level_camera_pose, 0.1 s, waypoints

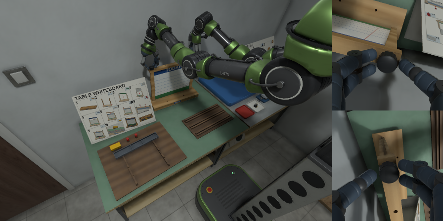R 191 558 1025, 4 100 -8, 38 -9 -92, 29, tips 0 -23 145, 12 22 146, -12 22 146. L -85 558 886, 7 100 5, -82 9 -57, 29, tips 0 24 145, 12 -22 147, -12 -23 147. Base. Camera 874, 1 73 68, 100 -1 0
R548640506504600492538491408029t500500500i500500500m500500500 L479639471507600505418509443029t500500500i500500500m500500500 B500500500

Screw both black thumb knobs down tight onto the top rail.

R548639506505600493554491416029 L478639471507600506429509430029
